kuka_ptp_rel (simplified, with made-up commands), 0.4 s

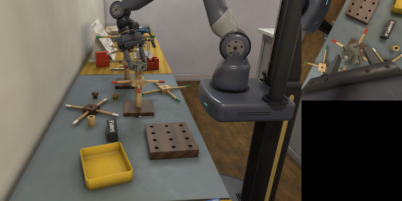R joints 17 36 85 11 81 24, 438 -73 1015, -29 30 -91, 71 71 0, 71. Torso joints 550. Base. Camera 462 1009 1323, -7 -91 -40, -100 7 1

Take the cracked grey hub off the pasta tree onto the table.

PTP_REL {A1 -0.18, A2 0.16, A3 0.00, A4 0.06, A5 -0.15, A6 0.14}
GRIP(32.6)
